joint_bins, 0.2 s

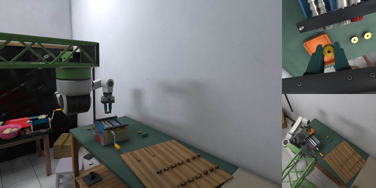R joints -80 79 75 79 -76 -102 -67, 753 350 147, 1 0 -100, -95 32 0, 25. Torso joints 354. Base. Camera -2 -701 569, 72 67 -21, 69 -73 4

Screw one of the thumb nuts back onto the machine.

132 132 129 132 122 128 39 0 128 128 128 128
